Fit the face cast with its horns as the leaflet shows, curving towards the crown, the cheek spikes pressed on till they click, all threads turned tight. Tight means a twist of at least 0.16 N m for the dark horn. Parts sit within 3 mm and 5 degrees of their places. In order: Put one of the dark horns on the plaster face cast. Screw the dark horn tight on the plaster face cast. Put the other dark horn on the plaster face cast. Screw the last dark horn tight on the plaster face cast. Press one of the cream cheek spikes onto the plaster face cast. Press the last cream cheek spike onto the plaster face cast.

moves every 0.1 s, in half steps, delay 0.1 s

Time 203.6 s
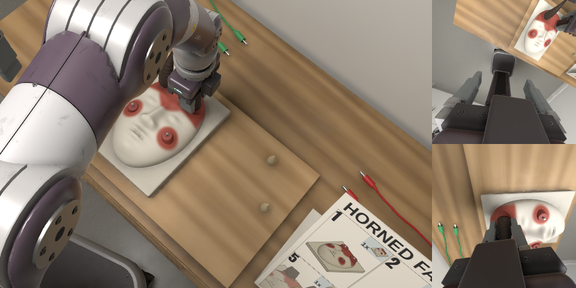C571 R501694340500600499462499407031e481582301 L430628324500600500590499456094e384531291

R500496500503386500500
R500496500500388500500
R500496500502386499500
R500496500503386500500
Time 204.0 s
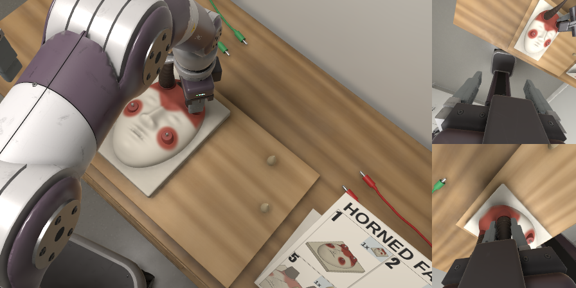C571 R501693340500600499542500409031e481582301 L430628325500600500590499456094e384531291

R500496500500386500500
R500496500502386499500
R500496500503386500500
R500496500501386502500
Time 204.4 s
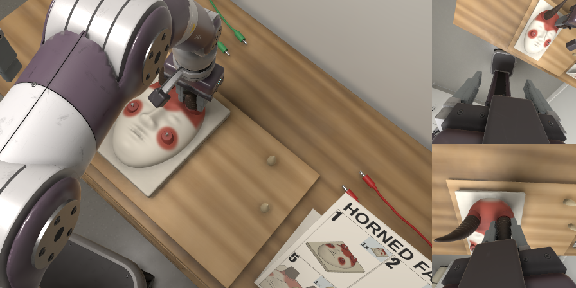C571 R501693340500600500595500469031e481582301 L430628325500600500590499456094e384531291

R500496500500386500500
R500496500502386499500
R500496500503386500500
R500496500503386500500
